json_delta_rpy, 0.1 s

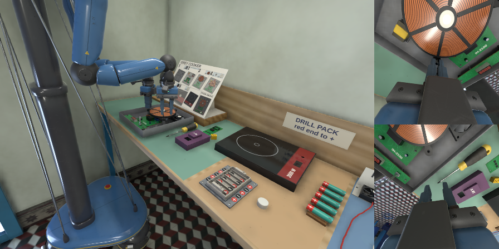R 292 -281 971, 0 0 -100, 86 -50 0, 31. L 326 -46 921, 0 0 -100, -86 -50 0, 8. Base. Camera -184 -947 1295, 61 66 -43, 75 -65 7

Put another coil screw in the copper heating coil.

{"left": {"position": {"x": -0.5, "y": 0.7, "z": -1.7}, "grip": 0.00}}
